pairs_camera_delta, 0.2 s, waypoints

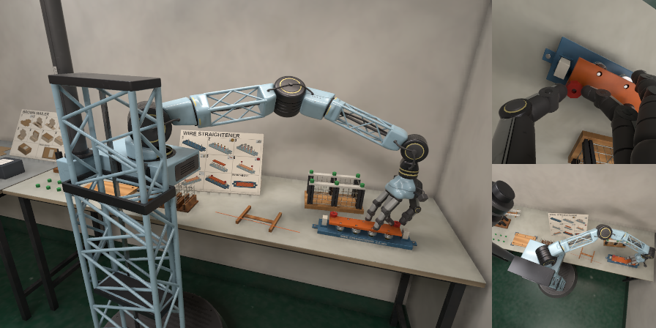R 557 205 1093, -2 93 36, -100 2 -10, 21, tips 0 -23 175, 30 95 176, 0 21 178, -30 94 176. Base. Camera 653, 2 -93 -36

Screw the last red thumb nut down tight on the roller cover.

position x=+0 y=+0 z=+0 rotation rx=-0.1 ry=+1.8 rz=+0.7 grip=-14 thumb thumb_x=+0 thumb_y=+12 thumb_z=-5 index index_x=+0 index_y=+1 index_z=+0 middle middle_x=+0 middle_y=-21 middle_z=-9 ring ring_x=+0 ring_y=+1 ring_z=+0 | base forward=+0 left=+0 turn_left=+0.0
